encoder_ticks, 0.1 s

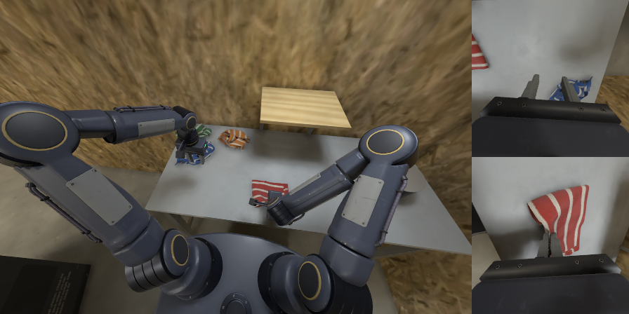R joints 7 53 31 144 52 -61 44, 347 -106 34, 49 1 -87, 87 1 49, 3. L joints 23 22 31 106 -36 62 20, 428 237 182, 0 0 -100, 9 100 0, 45. Torso joints 523. Base. Head 8 52. Camera 47 11 730, 61 9 -79, 14 -99 0
2129,2651,2396,3682,2642,1354,2549,3,2311,2300,2401,3256,1642,2755,2279,45,523,0,0,2048,2140,2639

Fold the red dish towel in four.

2131,2650,2395,3680,2640,1355,2547,0,2311,2300,2401,3255,1642,2755,2279,45,523,0,0,2048,2138,2639
